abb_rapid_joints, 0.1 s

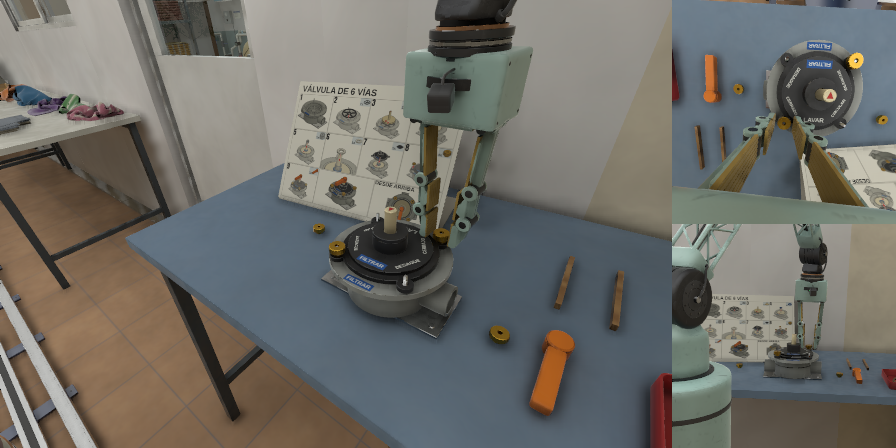R joints 27 41 106 0 33 158, 699 -345 122, 0 0 -100, 9 100 0, 35. Torso joints 157. Base. Camera 276 -490 406, 64 55 -54, 62 -78 -6
MoveAbsJ [27.2,40.6,106.1,-0.1,33.3,158.1], vmax, fine, tool0;
g_MoveTo 35.2;
Set_torso [156.6];
Set_base [0.0,0.0,0.0];

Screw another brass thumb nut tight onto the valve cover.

MoveAbsJ [27.2,40.6,106.1,-0.1,33.3,138.7], vmax, fine, tool0;
Set_base [0.0,0.1,0.0];
